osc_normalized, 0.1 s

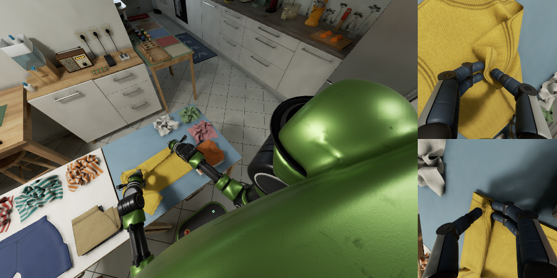R 556 -109 849, 47 -2 -88, -81 -40 -42, 17, tips 0 -17 145, 12 16 146, -12 16 146. L 490 141 853, 47 -3 -88, 81 -38 44, 13, tips 0 16 145, 12 -15 146, -12 -15 146. Base. Camera 88 -40 1637, 43 -31 -85, -58 -82 0

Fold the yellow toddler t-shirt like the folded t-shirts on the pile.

[-0.004, 0.000, 0.007, 0.000, 0.000, 0.000, 0.61, 0.000, -0.008, 0.000, 0.000, 0.010, 0.000, 0.000, 0.010, 0.000, -0.002, 0.003, 0.008, 0.000, 0.000, 0.000, 0.65, 0.000, 0.007, 0.000, 0.000, -0.010, -0.001, 0.000, -0.010, -0.001, 0.000, 0.000, 0.000]
